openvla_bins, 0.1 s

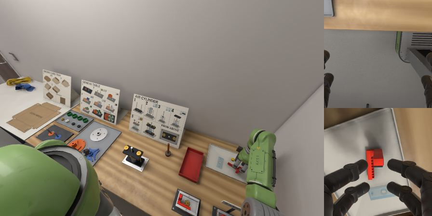R 442 327 702, 0 75 66, -65 50 -57, 26, tips 18 -21 147, 18 21 146, -18 20 146, -18 -20 146. L -360 333 559, 0 75 66, 92 26 -30, 126, tips 18 74 147, 18 -74 147, -18 -74 147, -18 74 147. Base. Camera 788, 0 -75 -66

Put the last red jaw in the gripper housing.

128 131 132 128 128 128 51 128 128 128 128 128 128 128 128 128 128 128 128 128 128 128 128 128 128 255 128 128 128 128 128 128 128 128 128 128 128 128 128 128 128
